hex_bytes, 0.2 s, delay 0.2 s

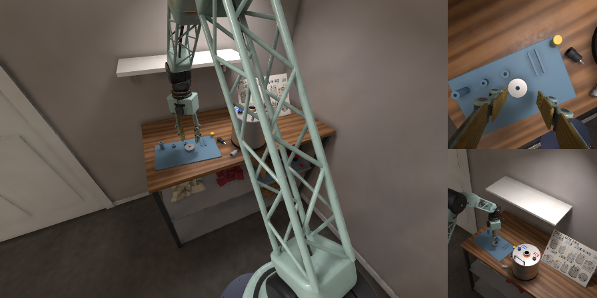R -185 553 731, 1 100 -1, 97 -2 -24, 71. Camera 658, 0 66 75, 100 0 0

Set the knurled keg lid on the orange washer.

8087EF8487FF7FA7E698B
